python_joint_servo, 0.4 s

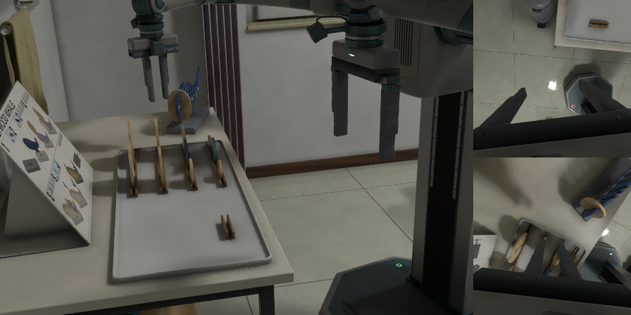R joints 96 57 -95 95 -86 90 -56, 615 -402 902, -1 0 -100, -100 -7 1, 30. L joints 104 69 -88 122 102 -100 54, 471 378 985, 0 0 -100, 0 -100 0, 128. Torso joints 620. Base. Camera 1045 1214 1353, -35 -86 -36, -92 39 -5
right.servo_j([1.682, 1.000, -1.660, 1.663, -1.509, 1.575, -0.984])
right.gripper.move(0.030)
left.servo_j([1.808, 1.203, -1.530, 2.133, 1.783, -1.745, 0.950])
left.gripper.move(0.128)
torso.move(0.620)
base.move(0.000, 0.000, 0.000)

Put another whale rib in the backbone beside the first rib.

right.servo_j([1.665, 0.911, -1.682, 1.621, -1.515, 1.532, -0.649])
left.servo_j([1.806, 1.205, -1.531, 2.135, 1.781, -1.743, 0.951])
torso.move(0.622)
